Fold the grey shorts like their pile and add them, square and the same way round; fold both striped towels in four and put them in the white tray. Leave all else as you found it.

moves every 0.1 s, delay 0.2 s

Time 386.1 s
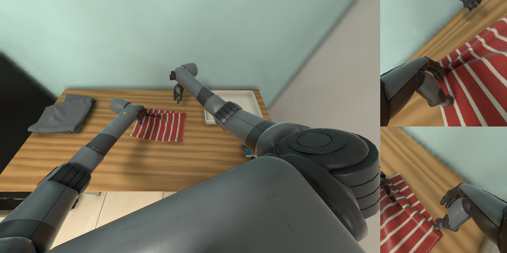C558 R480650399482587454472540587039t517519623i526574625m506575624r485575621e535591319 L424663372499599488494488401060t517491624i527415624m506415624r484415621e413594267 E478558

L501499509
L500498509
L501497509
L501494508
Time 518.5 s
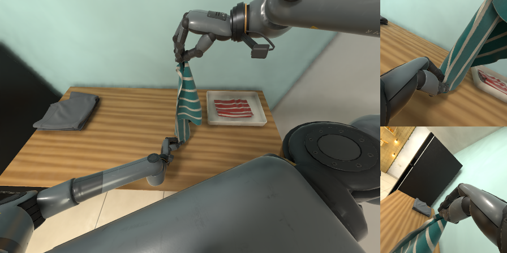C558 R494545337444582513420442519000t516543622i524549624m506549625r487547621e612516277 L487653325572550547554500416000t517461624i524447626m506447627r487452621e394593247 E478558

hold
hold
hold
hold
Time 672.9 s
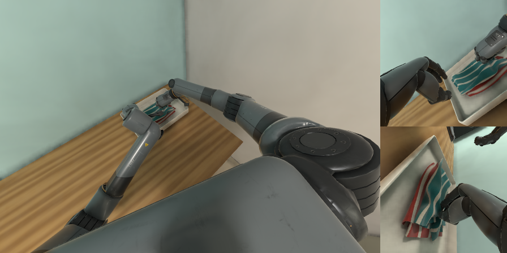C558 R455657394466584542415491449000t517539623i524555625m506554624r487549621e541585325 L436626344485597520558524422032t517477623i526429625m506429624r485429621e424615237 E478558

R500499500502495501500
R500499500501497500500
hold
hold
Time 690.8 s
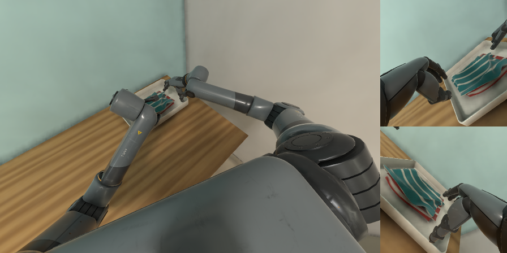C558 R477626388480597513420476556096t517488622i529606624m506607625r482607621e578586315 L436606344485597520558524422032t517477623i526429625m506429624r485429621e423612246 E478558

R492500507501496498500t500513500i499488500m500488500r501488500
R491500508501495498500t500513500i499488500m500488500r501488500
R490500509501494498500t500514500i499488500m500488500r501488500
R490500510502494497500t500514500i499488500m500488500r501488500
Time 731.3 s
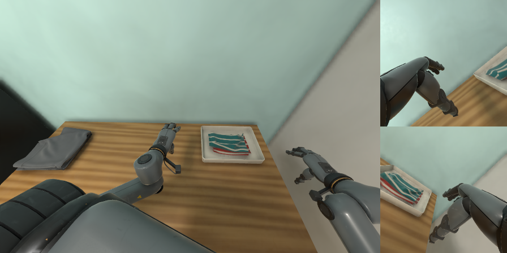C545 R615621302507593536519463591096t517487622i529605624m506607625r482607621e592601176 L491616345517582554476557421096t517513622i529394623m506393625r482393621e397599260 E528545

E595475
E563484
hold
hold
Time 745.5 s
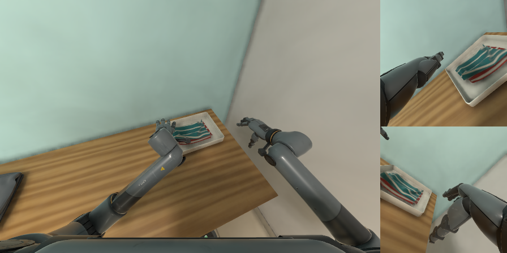C548 R568620349490593535474463589096t517487622i529605624m506607625r482607621e607600226 L476627348497599513523513404027t557397574i533360600m506347601r478356597e427619259 E500548

L519523515487499497500e517494524
L517524514488499497500e507490526
L514525513491499497500e503490522
L511526512493499498500e500491519
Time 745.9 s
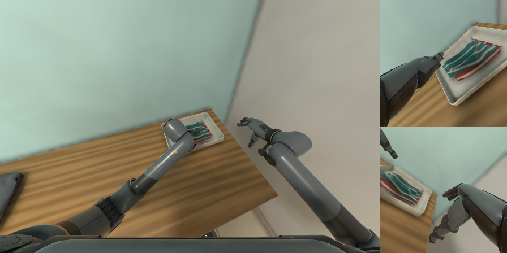C548 R568620349490593535474463589096t517487622i529605624m506607625r482607621e607600226 L485638354502600492525492403027t557397574i533360600m506347601r478356597e435616270 E500548

L509527509e500494512
L506526507
L504520504
L502513502
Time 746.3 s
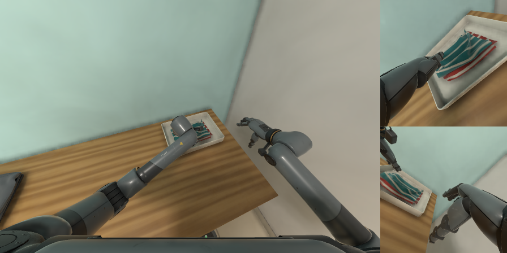C548 R568619349490593535474463589096t517487622i529605624m506607625r482607621e607600226 L490648358504598483525483405027t557397574i533360600m506347601r478356597e435613275 E500548

L501507501
L500502500
hold
hold
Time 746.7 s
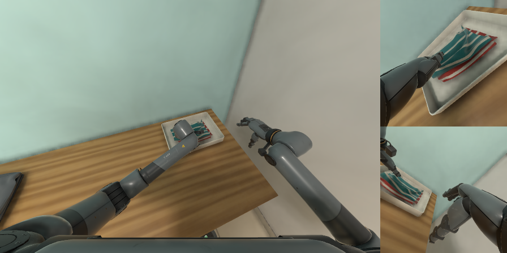C548 R568620349490593535474463589096t517487622i529605624m506607625r482607621e607600226 L491655360504599484525483405027t557397574i533360600m506347601r478356597e436613275 E500548

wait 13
Li500500499
hold
hold
Li500499499
Li501496495
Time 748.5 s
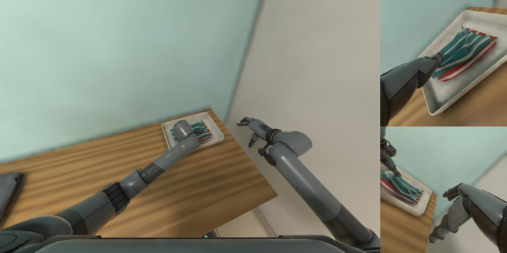C548 R568620349490593535474463589096t517487622i529605624m506607625r482607621e607600226 L491655360504599484525483405026t557397574i533362602m506347601r478356597e436613275 E500548

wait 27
Li500497496
hold
hold
hold
hold
hold
hold
hold
hold
hold
hold
hold
hold
hold
hold
L500501500500500499500
L501503499500500498500
L501506498500499498500
L502507497501499497500
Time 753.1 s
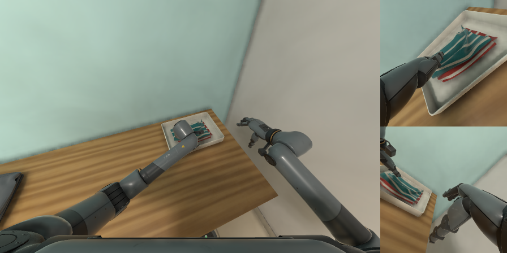C548 R568620349490593535474463589096t517487622i529605624m506607625r482607621e607600226 L491655360505599484525483405027t557397574i533360600m506347601r478356597e436613275 E500548

L502508496501500496500
L501508496501500497500
L502508495501499498500
L503507494
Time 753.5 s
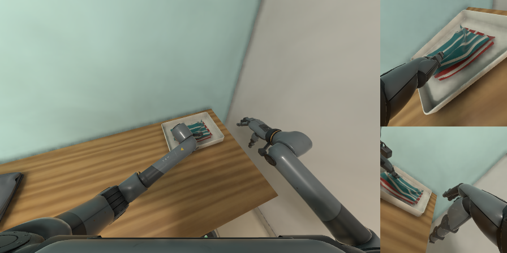C548 R568620349490593535474463589096t517487622i529605624m506607625r482607621e607600226 L492659358510598485525483405027t557397574i533360600m506347601r478356597e435615272 E500548

L503507493
L503508493
L502508493
L502507494
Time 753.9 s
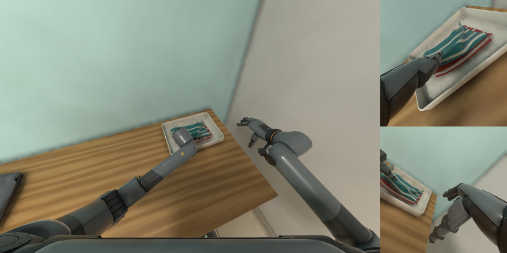C548 R568620349490593535474463589096t517487622i529605624m506607625r482607621e607600226 L494662355511598485526483405027t557397574i533360600m506347601r478356597e436616269 E500548

L502506495
L501504496
L500502498
hold
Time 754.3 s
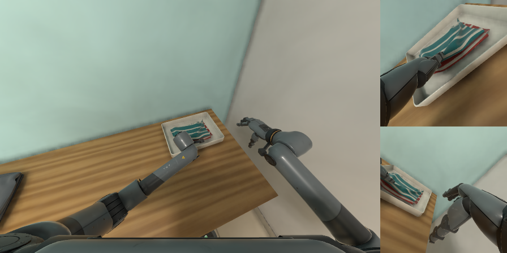C548 R568620349490593535474463589096t517487622i529605624m506607625r482607621e607600226 L494665353511598486526483405027t557397574i533360600m506347601r478356597e436617268 E500548

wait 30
Li500500499
hold
hold
Li500499499
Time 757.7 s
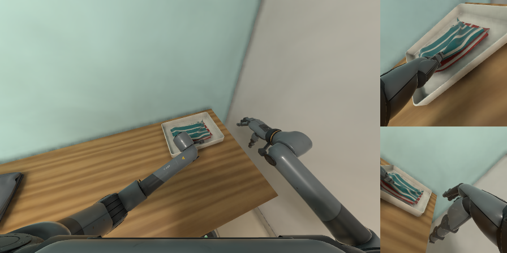C548 R568620349490593535474463589096t517487622i529605624m506607625r482607621e607600226 L494665353511598486526483405027t557397574i533361601m506347601r478356597e436617267 E500548

Li501496495
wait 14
Li500497496
hold
hold
hold
hold
hold
hold
L501501499
L501503498
L501504498
L501503498
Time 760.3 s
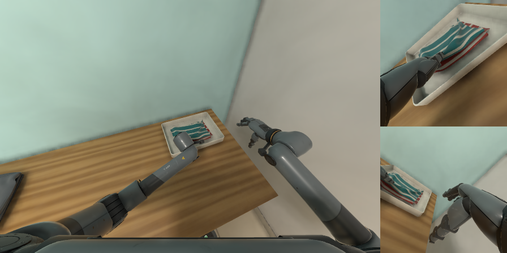C548 R568620349490593535474463589096t517487622i529605624m506607625r482607621e607600226 L495665353511598486526483405027t557397574i533360600m506347601r478356597e436617267 E500548

L500502498
L500502498i500497495
Li500496495
Li501496494
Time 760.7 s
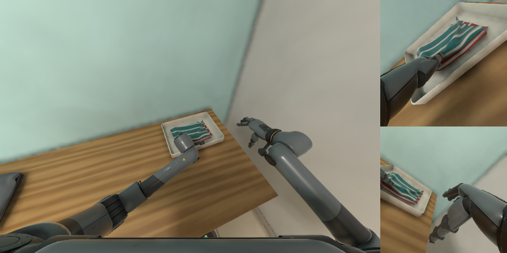C548 R568620349490593535474463589096t517487622i529605624m506607625r482607621e607600226 L495666352511598486526483405027t557397574i533360600m506347601r478356597e436617267 E500548

Li500498497m500501501
Li500499498
Li500500499
Li500500499m500501502
Li500499498m500502502
Lm500502502
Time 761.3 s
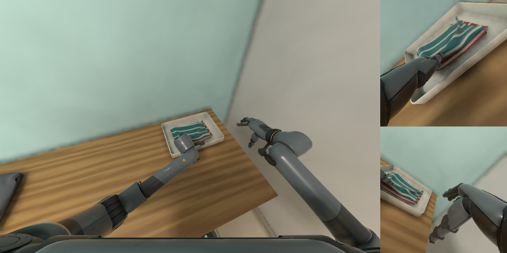C548 R568620349490593535474463589096t517487622i529605624m506607625r482607621e607600226 L495667352511598486526484405027t557397574i533360600m506346601r478356597e436617267 E500548

Li501495492
Li501495491
Li501495491
Li500499497
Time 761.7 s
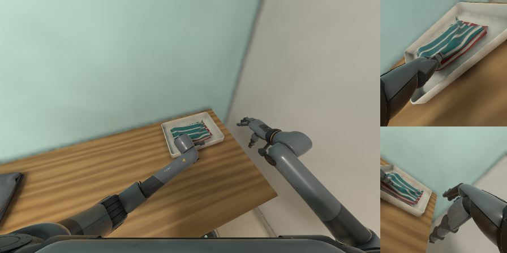C548 R568620349490593535474463589096t517487622i529605624m506607625r482607621e607600226 L495667352511598486526484405027t557397574i533359599m506347601r478356597e436617267 E500548

Li500501501
Li500502504
L500498500i500502504
L500494500i500501502
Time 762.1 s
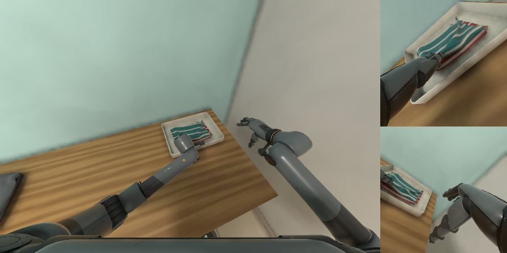C548 R568620349490593535474463589096t517487622i529605624m506607625r482607621e607600226 L495667352511598486526484405029t557397574i533357595m506347601r478356597e436617267 E500548

L500488500i500499500m500501502
L500481501i500499499m500499500
L499478500e496497505
L499478499
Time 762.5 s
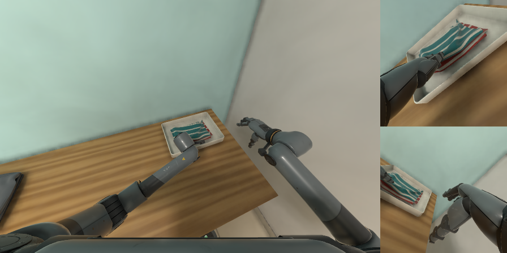C548 R568620349490593535474463589096t517487622i529605624m506607625r482607621e607600226 L495663352511598486526483405028t557397574i533357596m506348602r478356597e436617267 E500548

L497479498m500498498
L493479495
L489480492
L487482491
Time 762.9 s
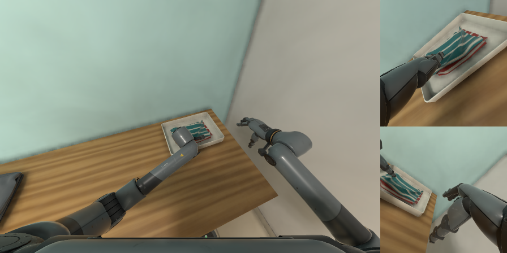C548 R568620349490593535474463589096t517487622i529605624m506607625r482607621e607600226 L493652350511598486526483405029t557397574i533357596m506346601r478356597e433617267 E500548

L486484490
L488488492
L492492494
L497497497
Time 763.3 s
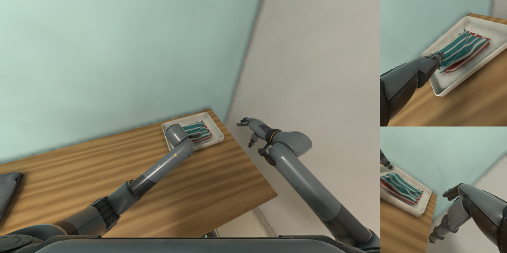C548 R568620349490593535474463589096t517487622i529605624m506607625r482607621e607600226 L488645347511598486526484405029t557397574i533357596m506346601r478356597e430617265 E500548

hold
hold
L500500500
hold
hold
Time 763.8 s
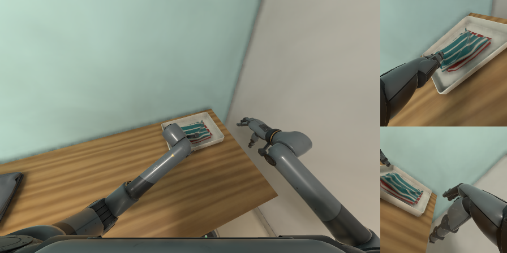C548 R568620349490593535474463589096t517487622i529605624m506607625r482607621e607600226 L486644346511598486526483405029t557397574i533357596m506346601r478356597e429617264 E500548

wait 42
L495497498502500501500
L488493495505501501500
L480487491509501503500
L473483488512501504500
L470481487514501504500e468496475
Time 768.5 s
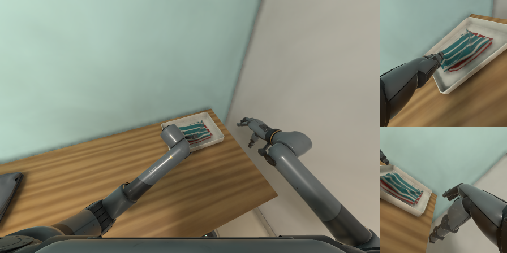C548 R568620349490593535474463589096t517487622i529605624m506607625r482607621e607600226 L483642344509599491525489404029t557397574i533357596m506346601r478356597e424618259 E500548

L468481487514501505500e467493473
L467481487514501505500e468490470
L468481487515501505500e468487468
L468481486515501505500
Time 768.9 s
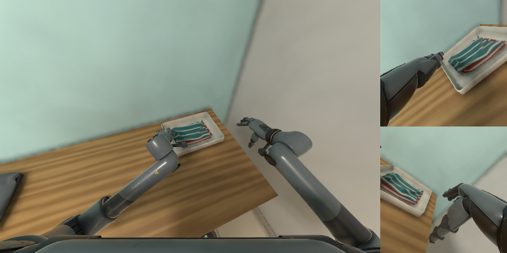C548 R568619349490593535474463589096t517487622i529605624m506607625r482607621e607600226 L471635340503599509524508403029t557397574i533357596m506346601r478356597e414616251 E500548

L467481486515501505500
L467481486514501505500
L467481486514501505500
L469482487514500505500e477471463
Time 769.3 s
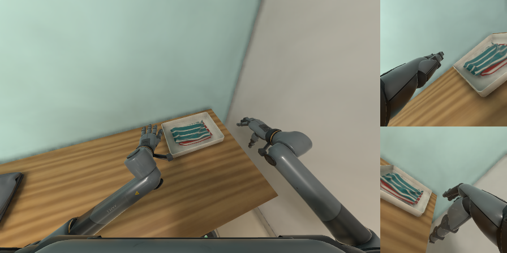C548 R568620349490593535474463589096t517487622i529605624m506607625r482607621e607600226 L456626335497595532521532408029t557397574i533357596m506346601r478356597e400609236 E500548

L471484488513500505500
L478488491510501504500
L486493494507501503500
L493497498
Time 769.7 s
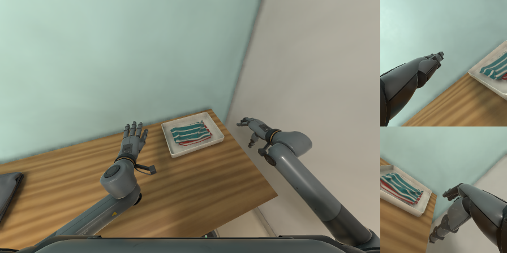C548 R568620349490593535474463589096t517487622i529605624m506607625r482607621e607600226 L443617330491585551517552416029t557397574i533357596m506346601r478356597e390597219 E500548

hold
hold
hold
hold
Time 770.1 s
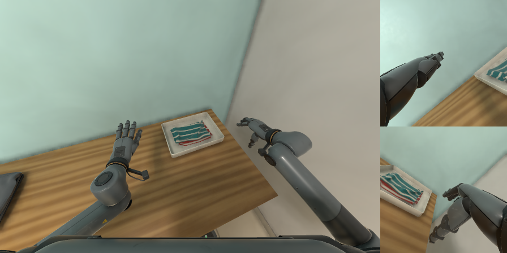C548 R568620349490593535474463589096t517487622i529605624m506607625r482607621e607600226 L439615329489582557515558420029t557397574i533357596m506346601r478356597e388593214 E500548

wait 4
Lt509506503i499504505m500501500
Lt523530519i498513514m500508508r501505505
Lt517560537i497523520m500523517r501513512
Lt485585546i496531522m500537519r502522517
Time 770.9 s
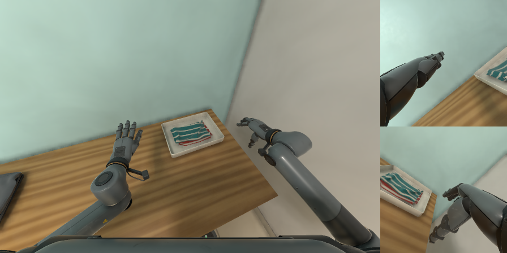C548 R568620349490593535474463589096t517487622i529605624m506607625r482607621e607600226 L439615329489582556515557420031t566403578i533361601m506350605r478357598e388593214 E500548

Lt443587534m500537513r503528518
Lt446559516i498514507r502519511
Lt461535500r502516507
Lt485516496
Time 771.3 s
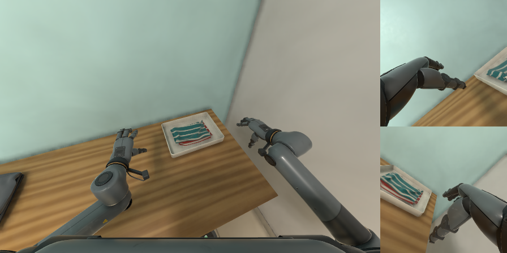C548 R568620349490593535474463589096t517487622i529605624m506607625r482607621e607600226 L439615329489582556515557420084t544489625i529391622m506388624r481381617e388593214 E500548

Lt492508497
Lt496503499
hold
hold
